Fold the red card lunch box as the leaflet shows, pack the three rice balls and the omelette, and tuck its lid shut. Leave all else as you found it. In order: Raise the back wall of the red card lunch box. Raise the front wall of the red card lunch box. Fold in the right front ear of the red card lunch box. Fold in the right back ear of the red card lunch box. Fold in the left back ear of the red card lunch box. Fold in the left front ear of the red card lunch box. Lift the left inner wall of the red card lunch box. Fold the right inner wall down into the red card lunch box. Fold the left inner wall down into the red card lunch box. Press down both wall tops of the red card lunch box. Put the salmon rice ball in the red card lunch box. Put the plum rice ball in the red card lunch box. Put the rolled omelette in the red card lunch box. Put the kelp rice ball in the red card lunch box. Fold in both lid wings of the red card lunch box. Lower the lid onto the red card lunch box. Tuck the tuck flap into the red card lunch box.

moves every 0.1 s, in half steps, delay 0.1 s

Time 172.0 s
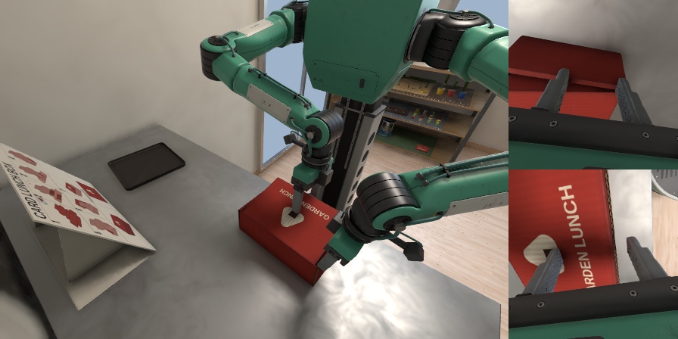C538 R536621362496600496568505573080e478545431 L546624324482597517432500427059e645547325

R505518509
R503518505
R500518504
hold
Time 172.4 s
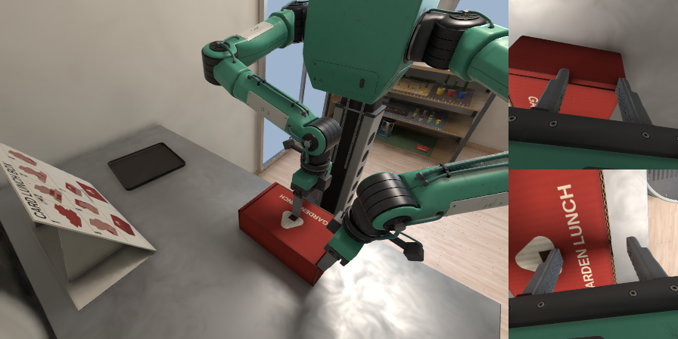C538 R537625363498600499568502573080e479548431 L546624324482597517432500427059e645547325

R500508504
hold
hold
R500474504 L504478500
R500442507e491468501 L514448496499496498509e513472499
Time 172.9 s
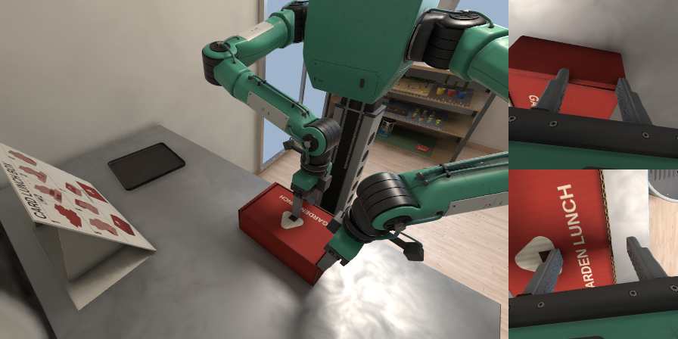C538 R537625363498600499568502573080e478548431 L546624324482597517432500427059e645547325

R488422516502506496500e478454510 L533422502497484495500
R477422532501514497504 L556416509497470490511
R457426550500526500500 L574414513496460486500
R440432565500534500503 L584414514497454483511
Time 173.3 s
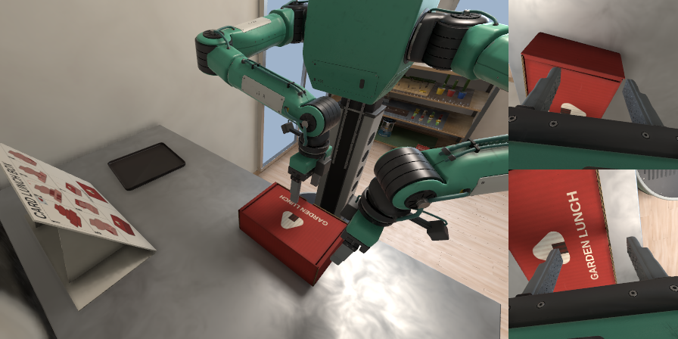C538 R535611365500600500572500570084e474540434 L553611323484598513441501419079e652540325

R431436572500540500500 L589416514497450483500
R427436577502542499503e434464577 L584420514497452483500
R427438577502542499500e440462583 L554448510498470489500e528482509
R431440572500540500500 Le507490505
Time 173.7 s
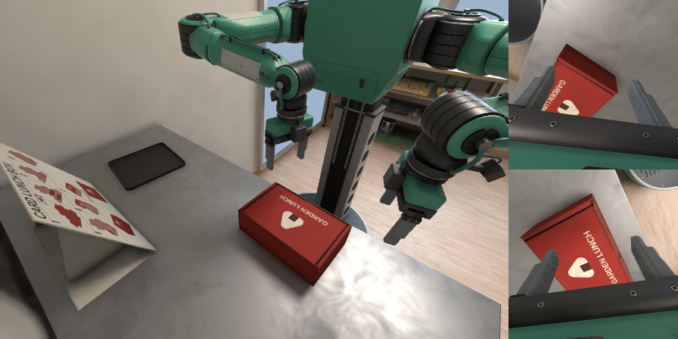C538 R521597380499600500588501547090e460533449 L571593326492599507473504404090e667533329

R455464547500524500500
hold
R499500503503502501500
hold
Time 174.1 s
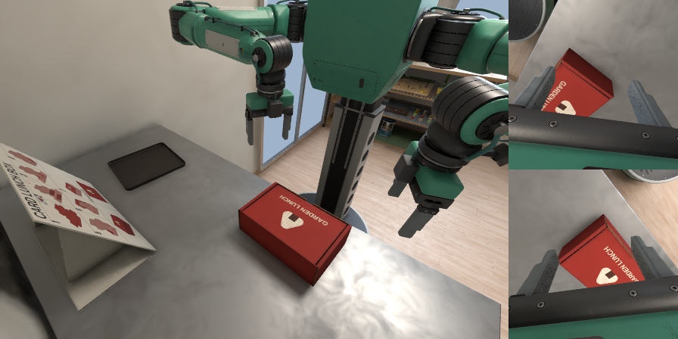C538 R511589390500600499596500530090e452528461 L573591326493600506478505403090e669532330

hold
hold
hold
hold
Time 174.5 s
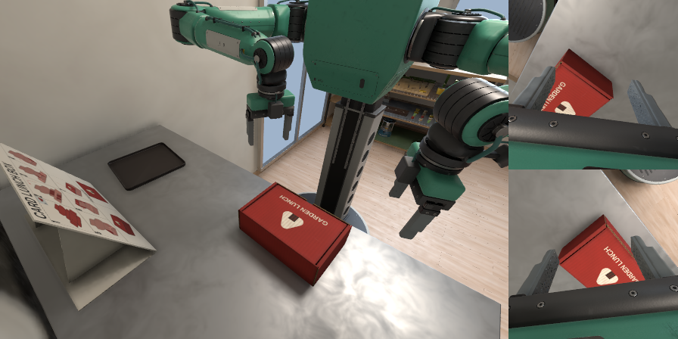C538 R512589390499600500596500529090e452528461 L573591326493600506477505403090e669532330

R499500503 L499496503
hold
hold
R500498504
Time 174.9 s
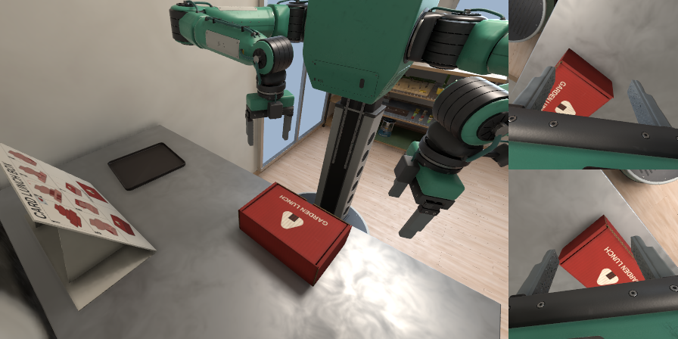C538 R511589390499600500596500529090e452528461 L573591326493600506477505403090e669531330

hold
hold
hold
hold
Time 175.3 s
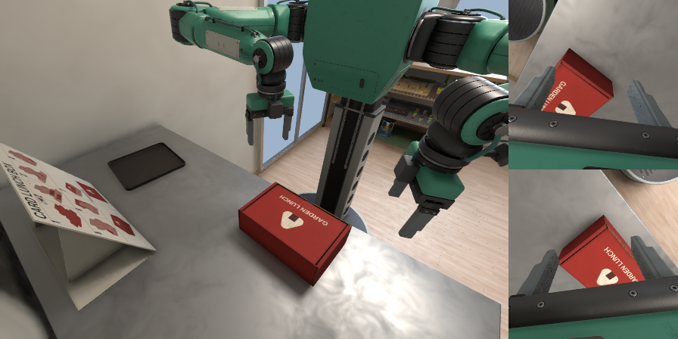C538 R511589390499600500596500529090e452528461 L573591326493600506477505403090e669531330

hold
hold
hold
hold
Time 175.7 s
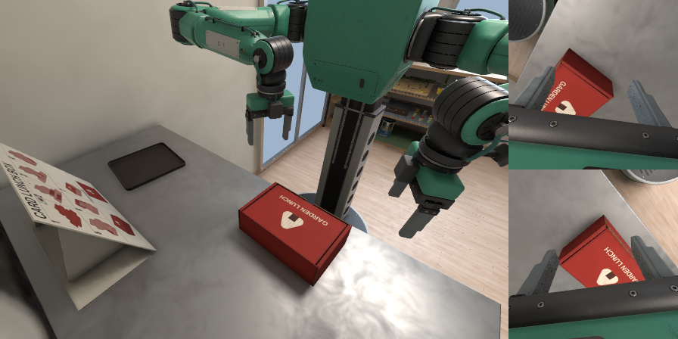C538 R511589390499600500596500529090e452528461 L573591326493600506477505403090e669531330

done
